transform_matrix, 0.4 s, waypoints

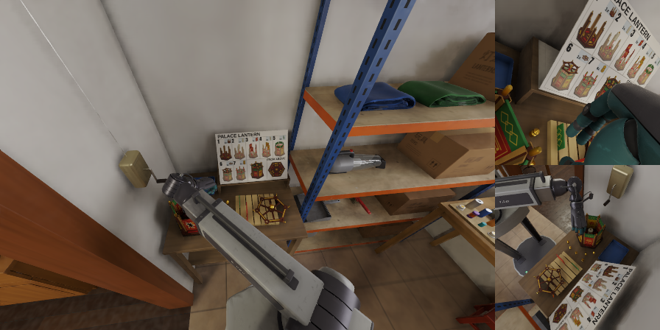R 511 316 234, -2 -14 -99, 85 -52 5, 22, tips 15 29 122, 24 66 123, 7 67 123, -8 32 79, -18 32 70. Base. Camera 35 166 880, 71 -5 -70, -7 -100 0
matrix: 0.525 0.851 -0.022 0.511 0.842 -0.523 -0.136 0.316 -0.127 0.052 -0.991 0.234; gripper: 0.022; thumb: 0.015 0.029 0.122; index: 0.024 0.066 0.123; middle: 0.007 0.067 0.123; ring: -0.008 0.032 0.079; little: -0.018 0.032 0.070
base: 0.000 0.000 0.000

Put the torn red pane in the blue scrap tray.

matrix: 0.099 0.995 0.002 0.451 0.980 -0.098 -0.176 0.413 -0.175 0.019 -0.984 0.225; gripper: 0.023; index: 0.024 0.067 0.123; ring: -0.008 0.031 0.078; little: -0.018 0.032 0.071
